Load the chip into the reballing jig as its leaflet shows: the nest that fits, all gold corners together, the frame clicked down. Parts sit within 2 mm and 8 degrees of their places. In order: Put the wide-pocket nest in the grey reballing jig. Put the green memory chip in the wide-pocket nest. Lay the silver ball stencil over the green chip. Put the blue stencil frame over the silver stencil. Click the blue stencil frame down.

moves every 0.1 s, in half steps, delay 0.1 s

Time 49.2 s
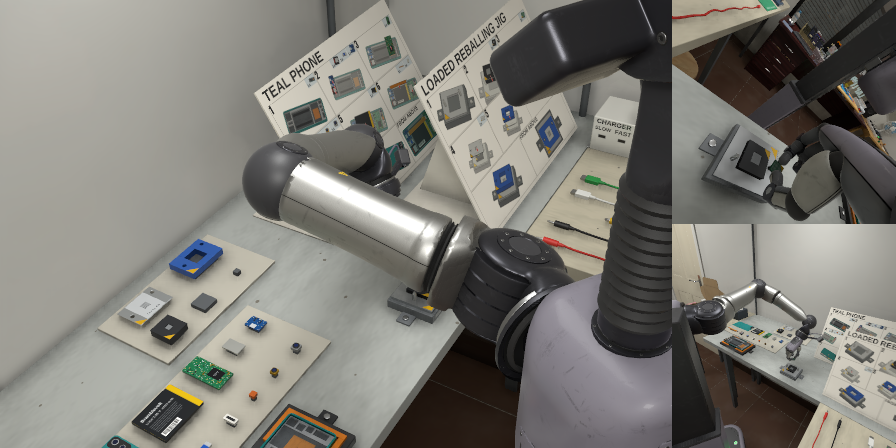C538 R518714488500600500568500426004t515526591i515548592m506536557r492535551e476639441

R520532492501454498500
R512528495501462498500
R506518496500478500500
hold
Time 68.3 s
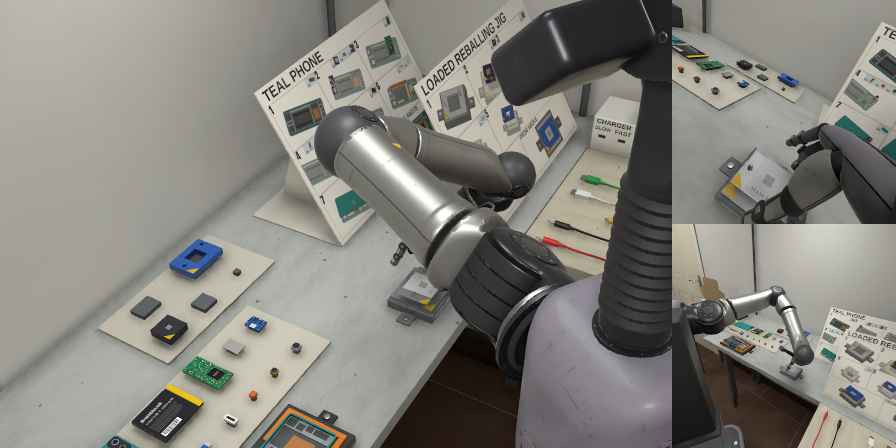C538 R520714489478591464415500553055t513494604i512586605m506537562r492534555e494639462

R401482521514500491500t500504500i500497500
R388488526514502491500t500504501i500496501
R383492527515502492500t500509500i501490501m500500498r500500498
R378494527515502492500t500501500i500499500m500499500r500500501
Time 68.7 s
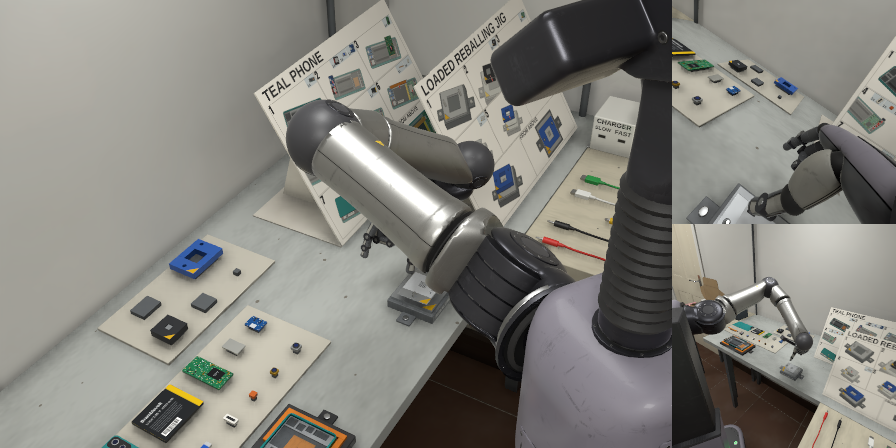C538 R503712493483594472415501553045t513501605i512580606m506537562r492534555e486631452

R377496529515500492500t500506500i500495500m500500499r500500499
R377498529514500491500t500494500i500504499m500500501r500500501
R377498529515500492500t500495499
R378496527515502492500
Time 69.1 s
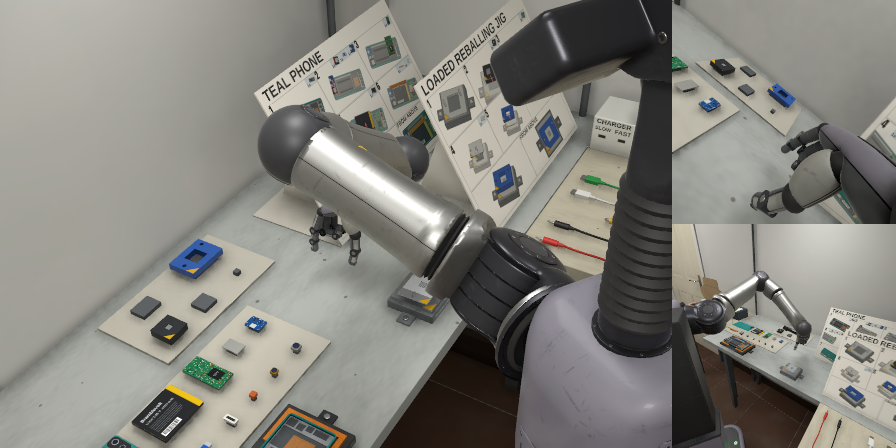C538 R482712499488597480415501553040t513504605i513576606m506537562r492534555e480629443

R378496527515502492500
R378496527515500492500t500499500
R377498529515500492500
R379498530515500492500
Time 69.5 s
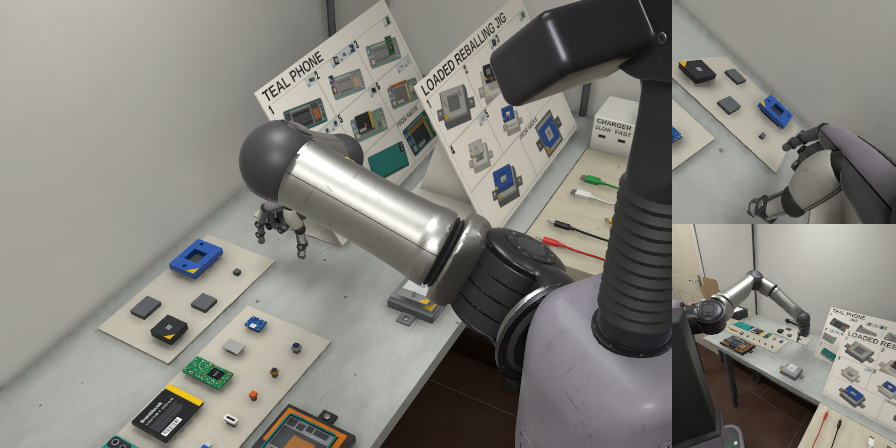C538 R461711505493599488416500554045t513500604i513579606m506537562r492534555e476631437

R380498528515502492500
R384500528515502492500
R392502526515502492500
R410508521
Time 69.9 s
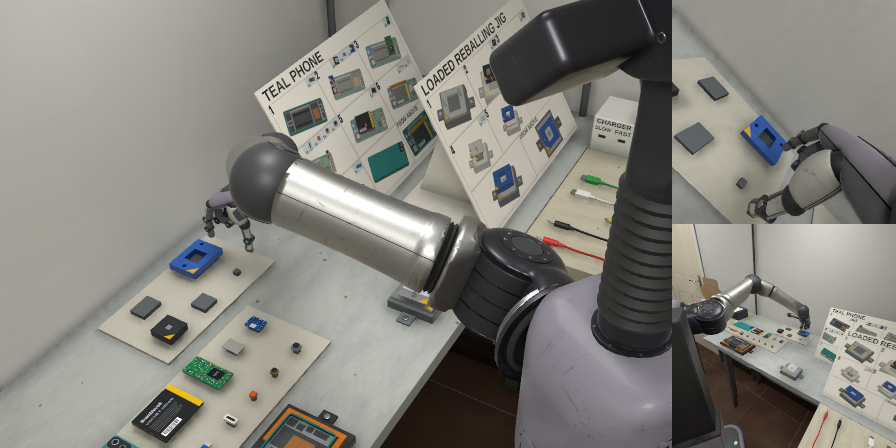C538 R440712510498600497416500554045t513500605i513579606m506537562r492534555e473637435

R433514517
R461524511
R484530505
R497522501
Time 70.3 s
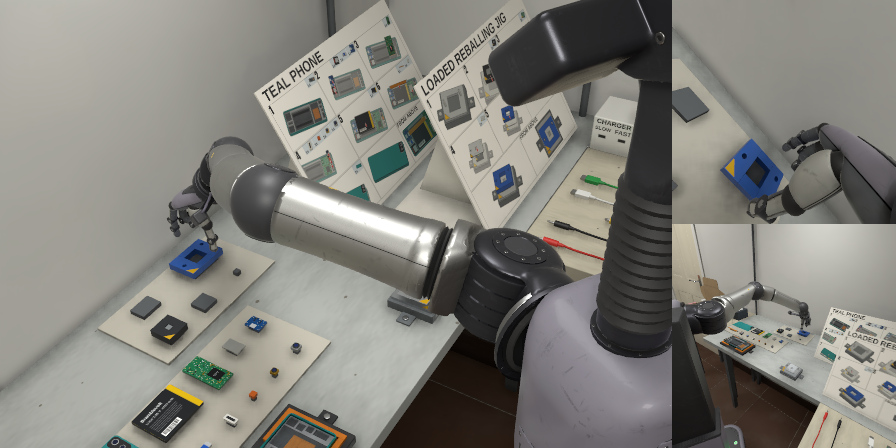C538 R428715513500600500416500554045t513500605i513579606m506537562r492534555e474644438

hold
R501502498
hold
hold
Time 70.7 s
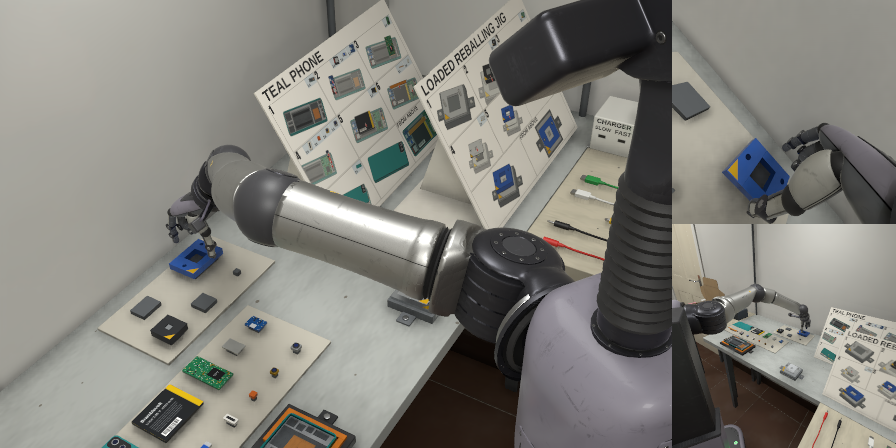C538 R428718514500600500416500555045t513500605i513579606m506537562r492534555e474645439

hold
hold
hold
R504496497
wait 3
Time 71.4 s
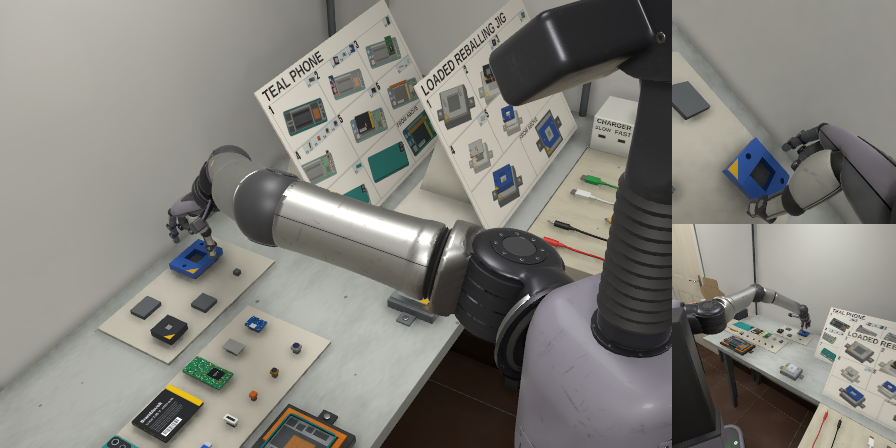C538 R428717514500600500416500555045t513500605i513579606m506537562r492534555e474645438

R502512496
R502526496
R504532497
R503528499
hold
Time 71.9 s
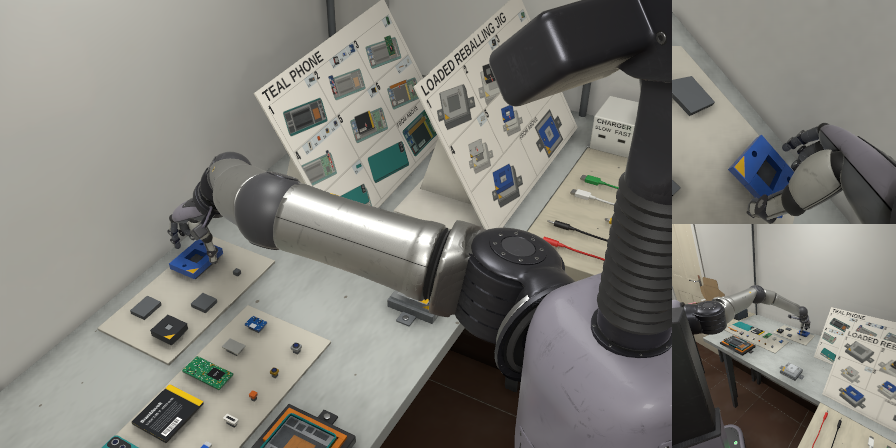C538 R428722513500600500416500554045t513500605i513579606m506537562r492534555e474648439

R503506499
hold
hold
hold
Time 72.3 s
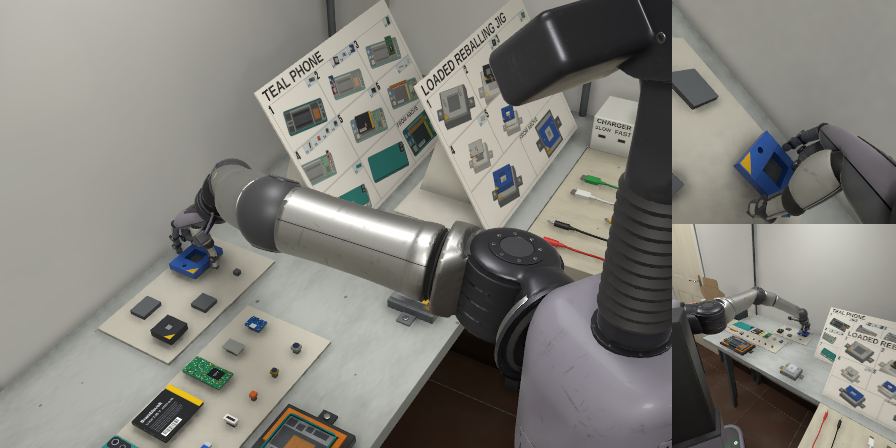C538 R429723513500600500416500555045t513500605i513578606m506537562r492534555e474648440

Rt500505500i500496500
hold
Ri500496500
Rt500504500i500496500
Rt500504500i500496500
Ri500496500
Rt500503500i500496500
Rt500501500i500498500
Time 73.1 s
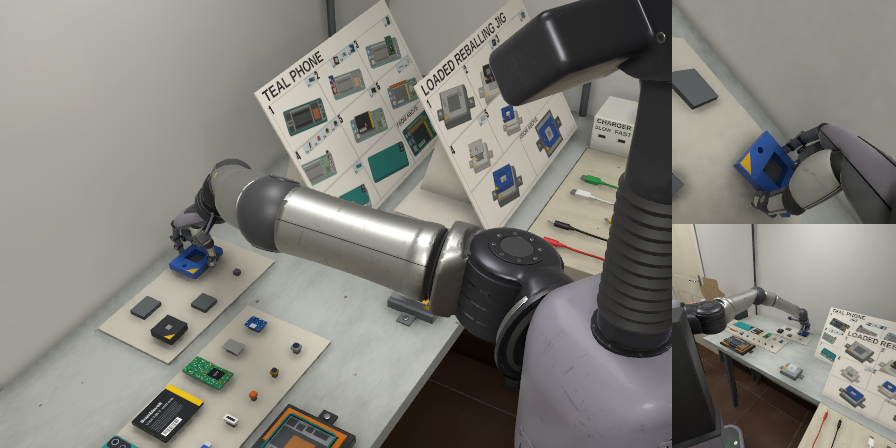C538 R429723513500600500416500555035t513507605i513571606m506537562r492534555e474648440

Rt500508500i500492500m500500499r500500499
Rt501515499i501485499m500500497r500500497
Rt501517498i501483498
Rt501518498i501482498m500500497
Rm500500497r500500498
Rr500500498
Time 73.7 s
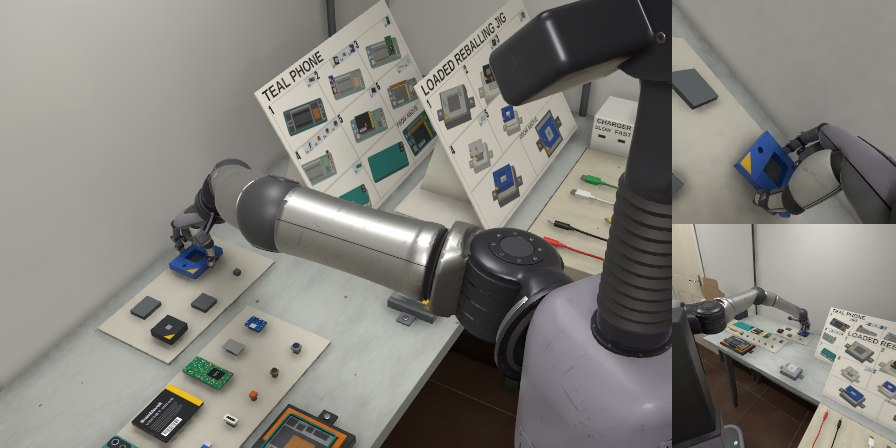C538 R429723513500600500416500554032t513509605i512570606m506537558r492534552e474648440

R501498498m500500497r500500498
hold
R504486497m500500498r500500498
R509464496m500500498
R525446490
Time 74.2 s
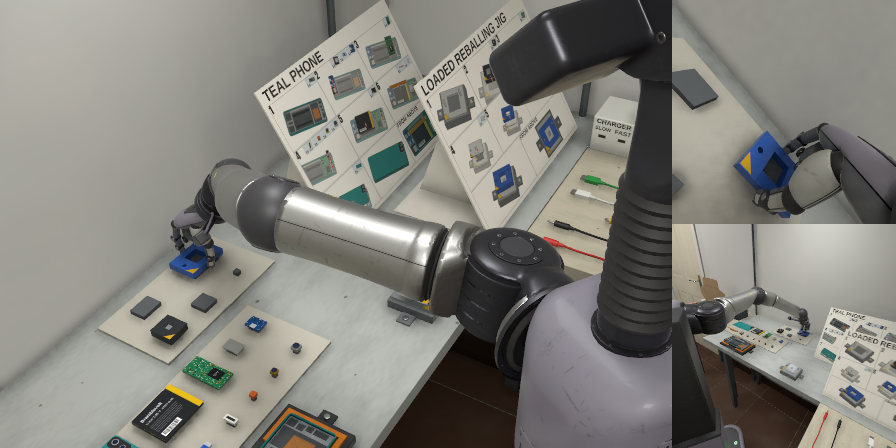C538 R429722513500600500416500555032t513509605i512570606m506537555r492534550e474647439

R551438484m500501498r500501498
R579446478
R602462472
R616478467
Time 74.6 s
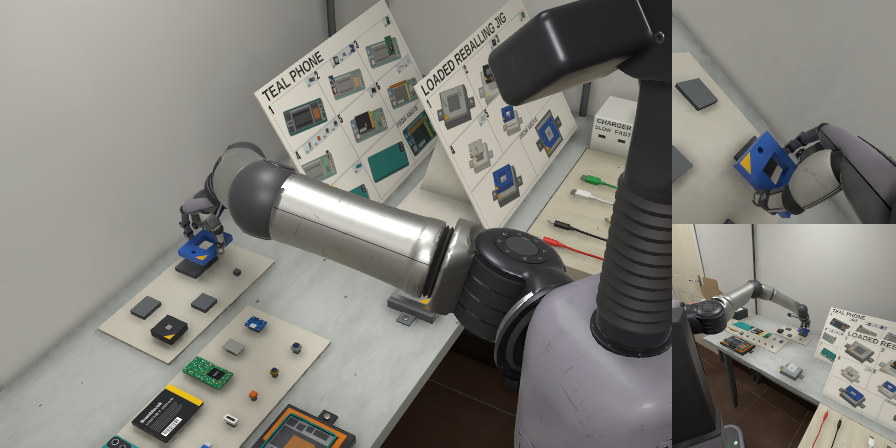C538 R440712510499600500416499555033t513509605i512570606m506538553r492535547e473636434

R621488465t500518497r500501500
R623494466
R624498465
R624500465
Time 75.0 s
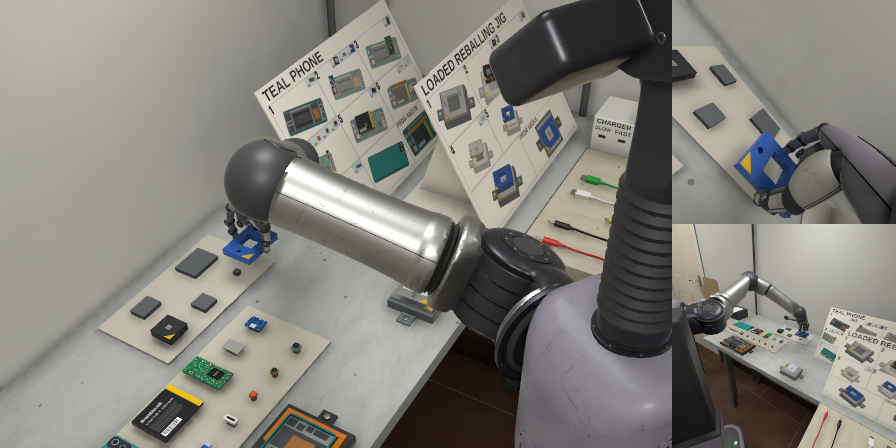C538 R462711505499600500416499555033t512509604i512570606m506538553r492536547e474629431

R622498464
R623498466
R623498466
R623500466
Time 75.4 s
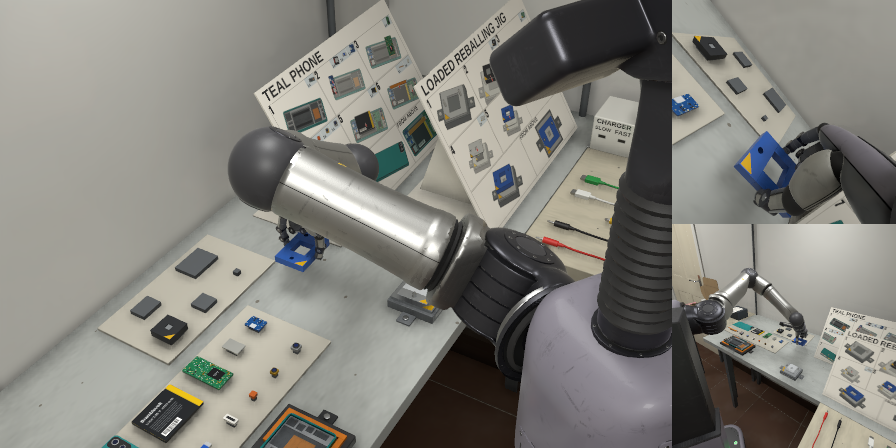C538 R480711499499600500416499555033t512509604i512570606m506538553r492536547e476627434

R621498465
R621498465
R619498465
R611500467
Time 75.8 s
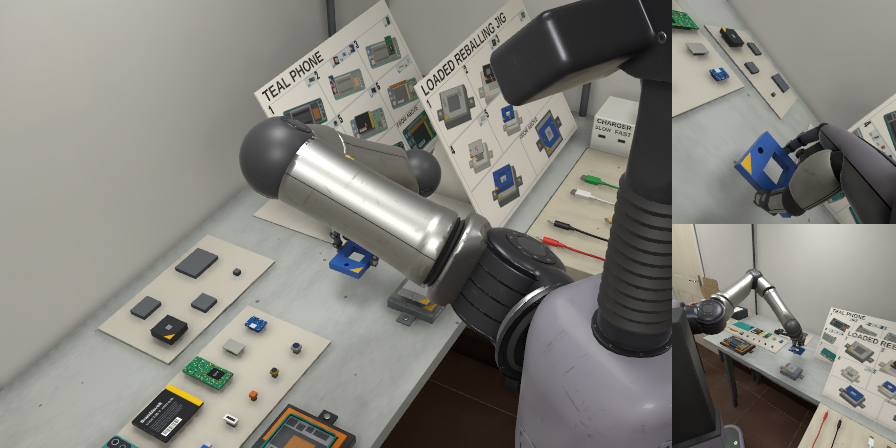C538 R502711494499600500416499555033t512509604i512570606m506538553r492536547e479629441

R600502471
R580506476
R559512481
R540518487
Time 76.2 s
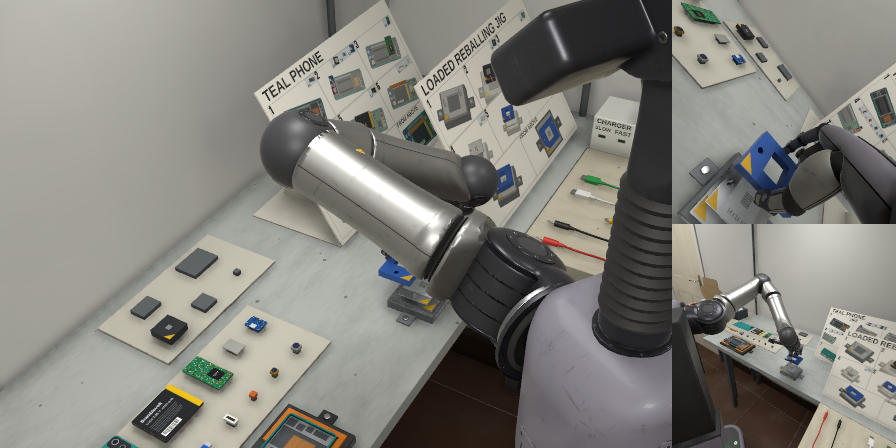C538 R518712489499600500416499555033t512509604i512570606m506538553r492536547e484633450

R522522493
R509520496
R501512498501498498500
R499504497
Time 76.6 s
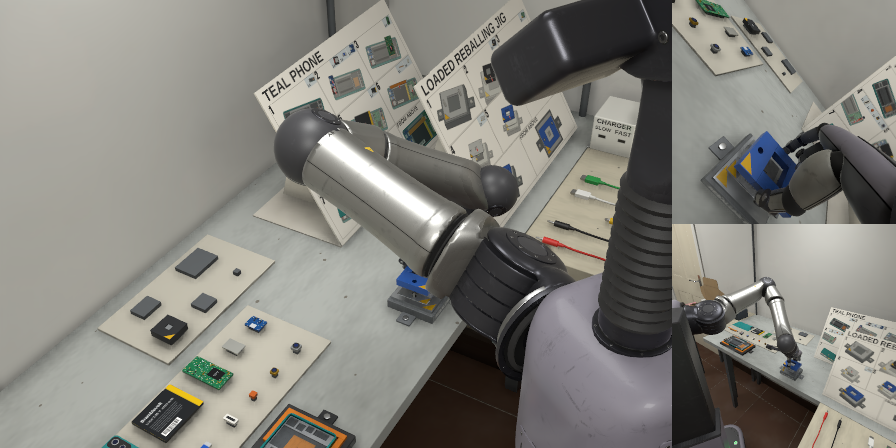C538 R522716488500600500416500554033t512509604i512570606m506538553r492536547e486635453

hold
R499498497500500500500
hold
hold
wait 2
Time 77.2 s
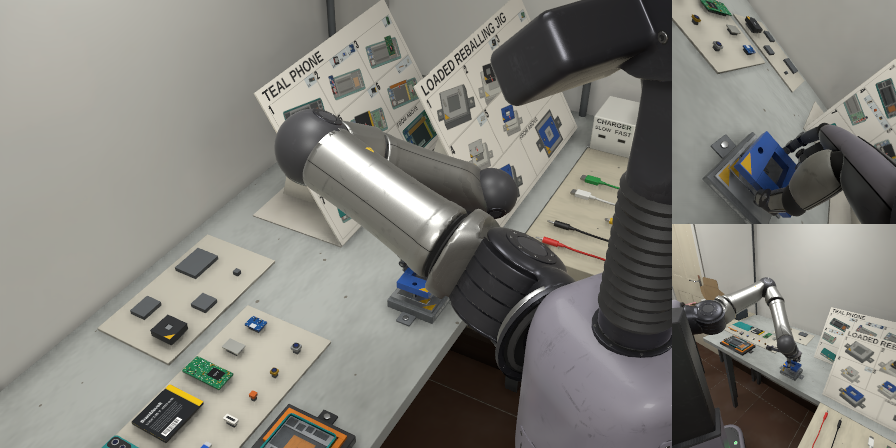C538 R522716488500600500416500554033t512509604i512570606m506538553r492536547e486635453

hold
R499500497
R499504497500502500500
R499506497
R499508497
R499508497
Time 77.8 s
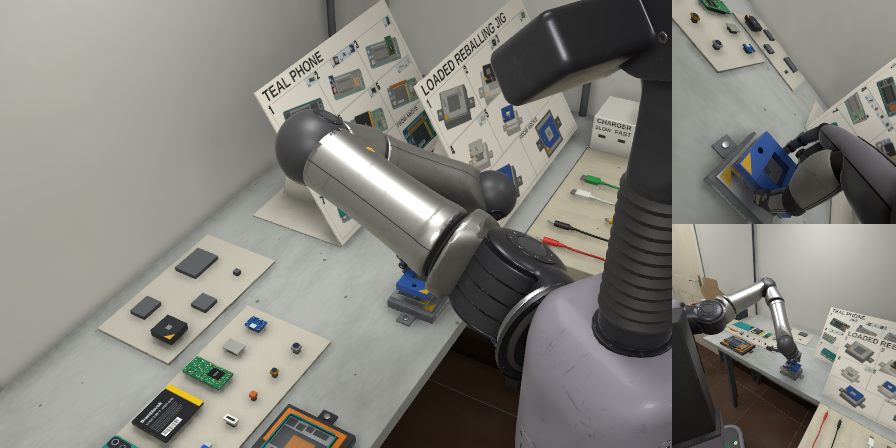C538 R522718488500600500416500555033t512509604i512570606m506538553r492536547e486635453

R499510497
hold
hold
hold
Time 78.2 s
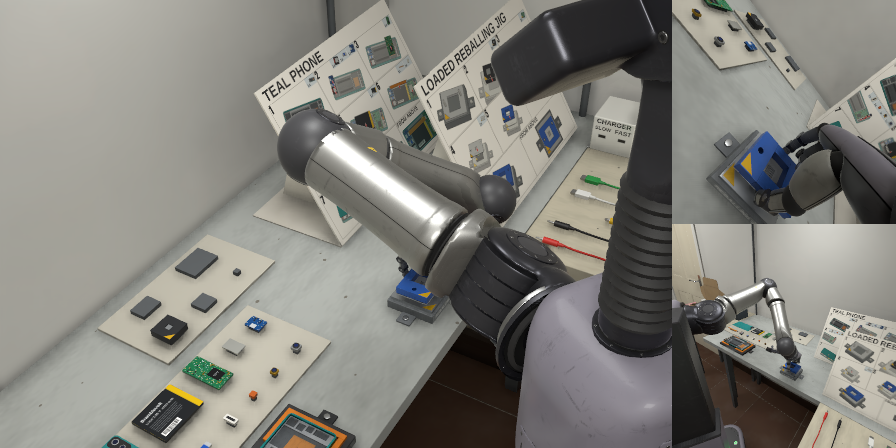C538 R522719488500600500416500555033t512509604i512570606m506538553r492536547e486635454

hold
Rt500509499i501491499
Rt501500500i500500501
Rt500499500i500502500
Rt500498500i500503500
Rt500497500i500503500
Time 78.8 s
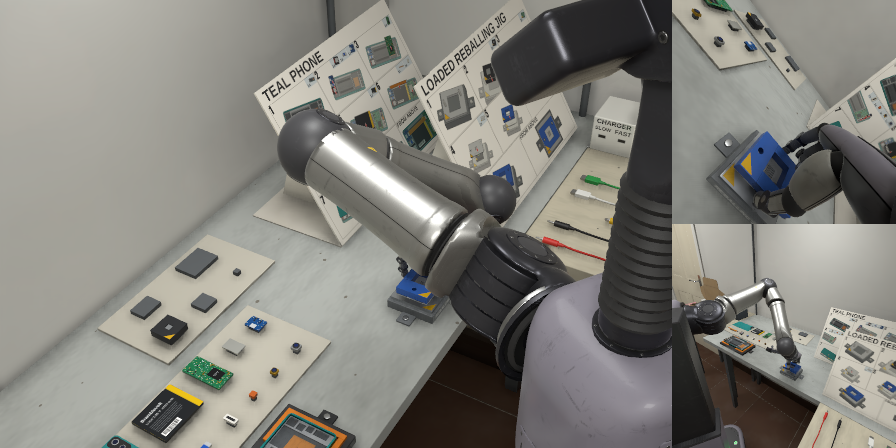C538 R522719488500600500416500555038t512505604i512574606m506538553r492536547e486635454

Ri500503500
R501494498t500497500i500501500
R501488498m500499504r500499504
R501482498t501503500i501498499m500499510r500498508
R498482499
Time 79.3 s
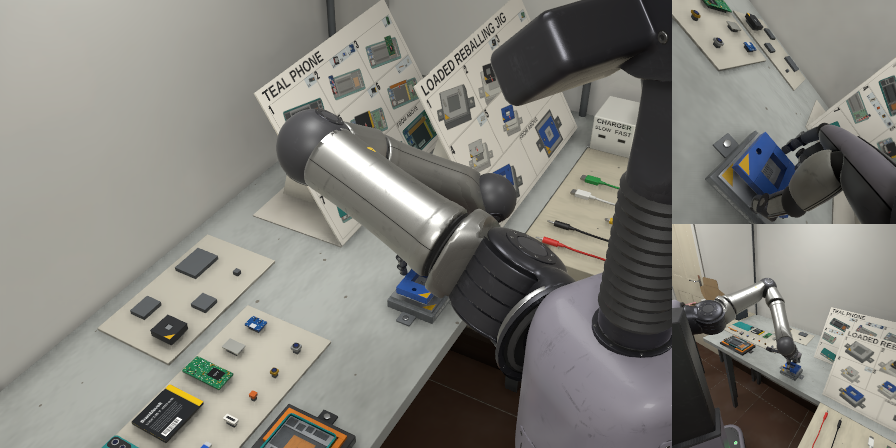C538 R522718488500600500416500555039t512504604i512574606m506537557r492534551e486635453

R498486499t501502500i501501500
Rt500507500i500495500m500500501r500500501
Rt500501500i500499500r500500501
hold
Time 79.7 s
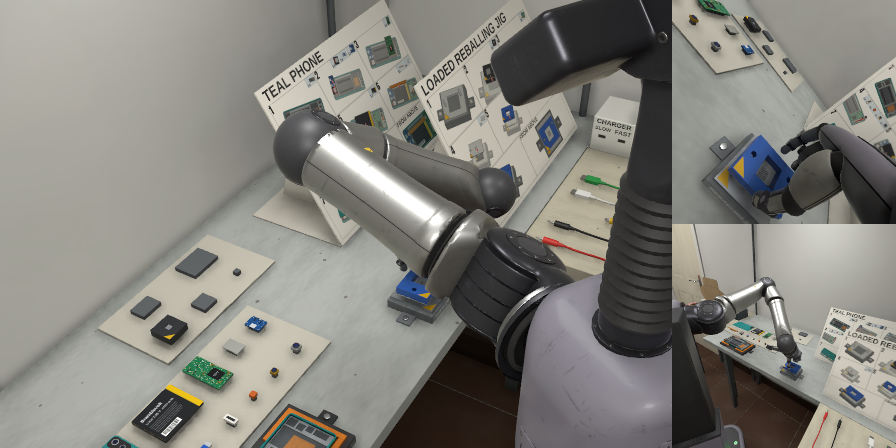C538 R522716488500600500416500555032t513509604i513571605m506537562r492534555e485635453

Rt500504500i500495500
hold
hold
Rt500504500i500495500
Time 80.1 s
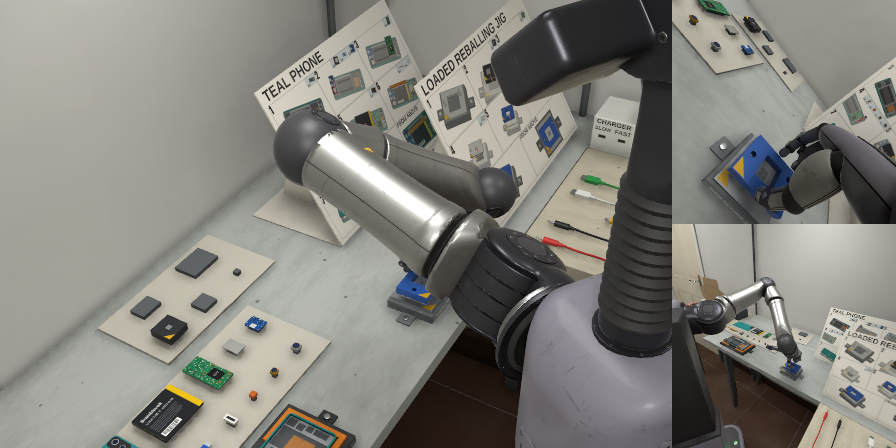C538 R522716488500600500416500555026t513513604i513566605m506537562r492534556e485635453

Rt500501500i500498500
Rt500507499i500493499m500500499r500500498
Rt500501500i500498500m499500500r500500499
Rt500507499i500492499m500500499r500500499
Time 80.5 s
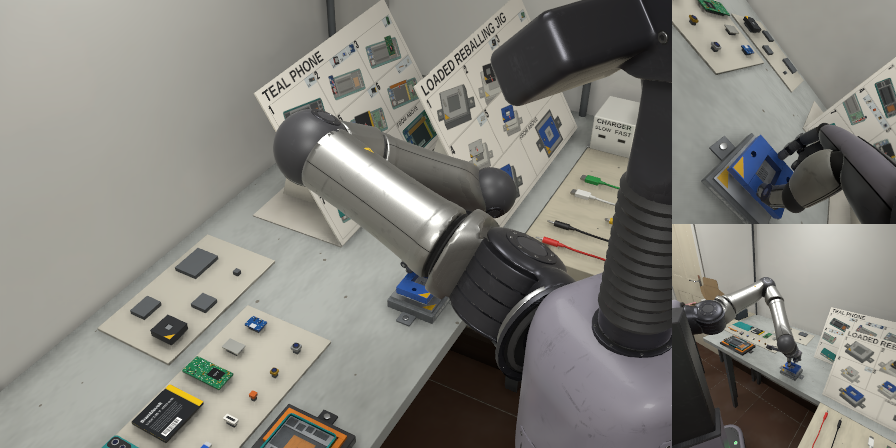C538 R522716488500600500416500555019t513517604i513560605m505537561r492534555e485635453

Rt500499501i500502501m500500501r500500501
hold
hold
R499504497t500499500
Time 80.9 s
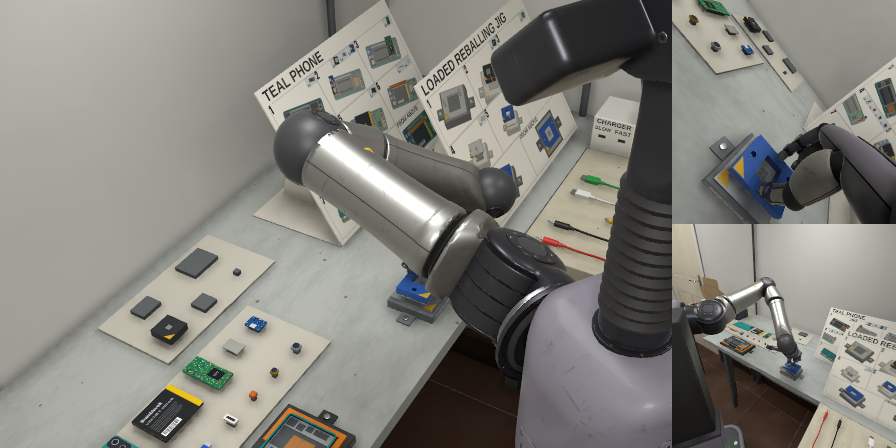C538 R522716488500600500416500555021t513516605i513562606m505537562r492534556e485635453

R499510497
R499516497
R501522498i500501500
R501524498
R498526499
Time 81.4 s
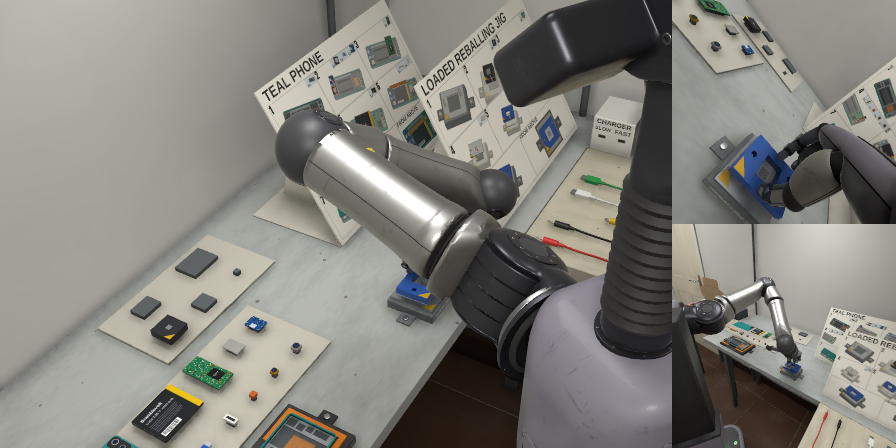C538 R522716488500600501416499555021t513516604i513562605m505537562r492534556e486635453

Ri500501500
R498524499
R498518499
R498512499i500501500
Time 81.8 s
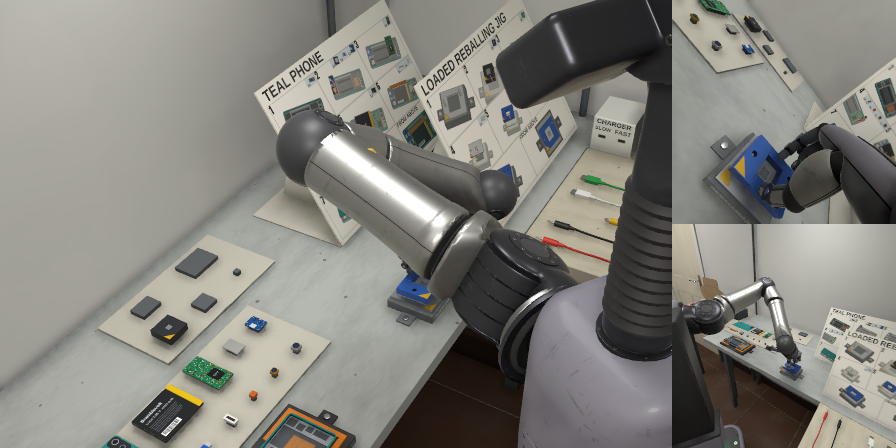C538 R522717488500600501416500555021t512516604i513562605m505537562r492534556e485635453

R498504499t500502500i500498500m500500499r500500499
R499496497m500500498r500500498
R499494497
Rm500500498r500501498
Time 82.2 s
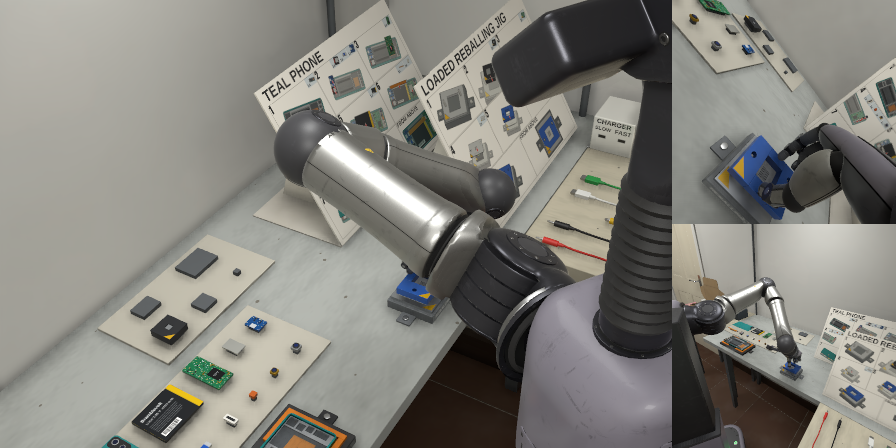C538 R521716488500600500416500555019t513517604i513561605m506537561r492534554e485635453

Rt500499500i500502500m500500502r500500502
Rr500500502
hold
R501496498t500495500i500505500
R501482498t500487500i500513500
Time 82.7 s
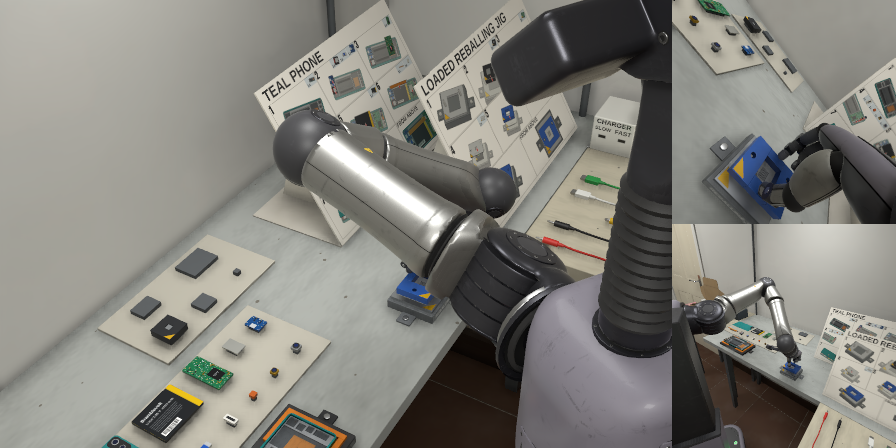C538 R521716488500600500416500555021t512516604i513563605m506537562r492534555e485635452

R505464496t500487500
R509444491i500508500
R515432488
R522430484
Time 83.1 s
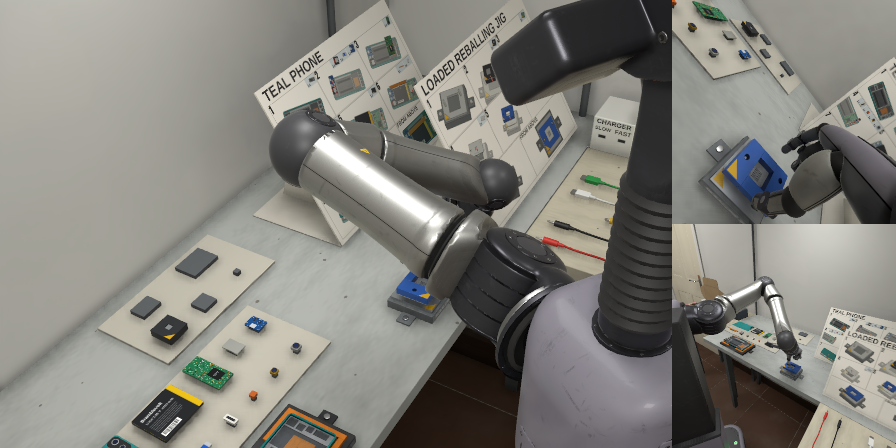C538 R523709488500600500416500555040t512504604i512575605m505537563r492534555e483633450

R525432481
R524442483
R521454486
R513472489
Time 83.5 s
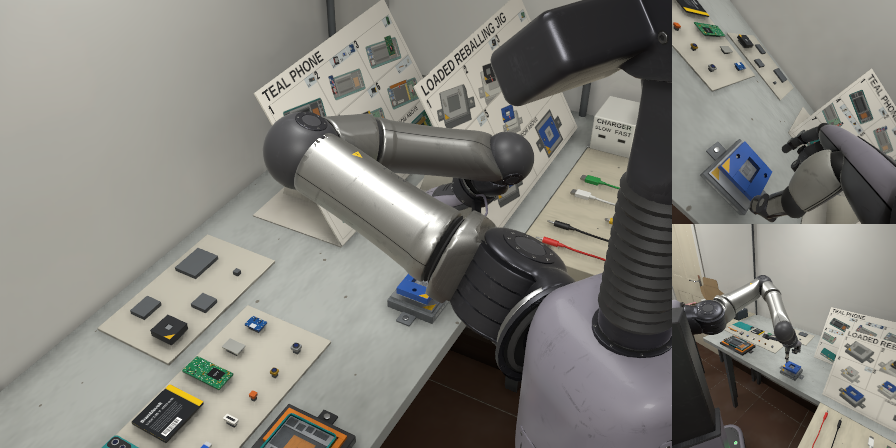C538 R527697485500600500416500555041t512503604i512575605m505537563r492534555e483633449

hold
hold
R501498498
hold
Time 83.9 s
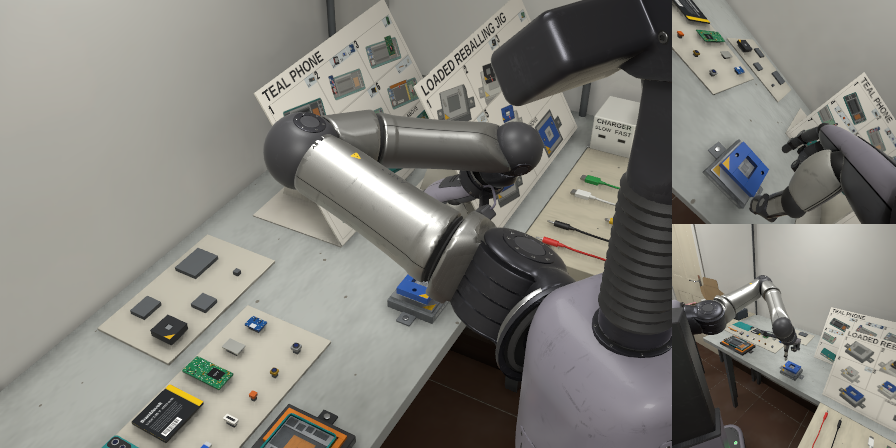C538 R528696484500600500416500555041t512503604i512575605m506537563r492534555e483633449

hold
hold
hold
hold
